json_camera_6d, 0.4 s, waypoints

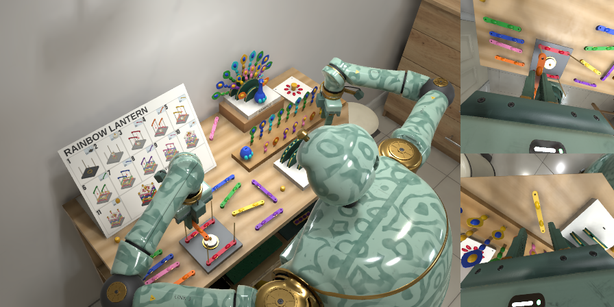R 326 -112 1534, -1 65 76, 5 76 -65, 44. L -100 177 1165, 0 65 76, 73 -51 44, 11. Base. Camera 1166, 0 -65 -76
{"right": {"position": [0.326, -0.112, 1.534], "rotation": [0.999, -0.033, 0.037, 0.049, 0.758, -0.651], "gripper": 0.044}, "left": {"position": [-0.100, 0.177, 1.165], "rotation": [-0.679, -0.556, 0.479, 0.734, -0.514, 0.444], "gripper": 0.011}, "base": [0.000, 0.000, 0.000]}

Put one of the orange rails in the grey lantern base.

{"right": {"position": [0.326, -0.112, 1.534], "rotation": [0.999, -0.033, 0.037, 0.049, 0.758, -0.650], "gripper": 0.044}, "left": {"position": [-0.098, 0.216, 1.212], "rotation": [-0.667, -0.564, 0.487, 0.745, -0.505, 0.437], "gripper": 0.000}, "base": [0.000, 0.000, 0.000]}
